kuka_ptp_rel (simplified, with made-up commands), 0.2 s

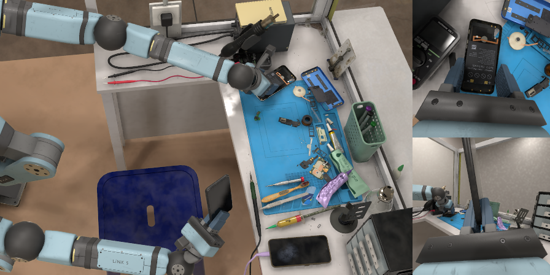R joints 59 -8 -1 32 -58 60 -125, 885 -49 169, 40 76 52, 78 -58 24, 7. L joints 73 19 -56 31 19 -70 -114, 912 459 44, 42 53 -73, 78 -62 0, 57. Torso joints 118. Camera 921 -563 1518, -8 47 -88, 97 26 5

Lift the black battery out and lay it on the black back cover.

R: GRIP(7.0)
L: PTP_REL {A1 -0.14, A2 -0.72, A3 -0.03, A4 -1.76, A5 -0.14, A6 1.21, A7 0.01}
L: GRIP(72.1)
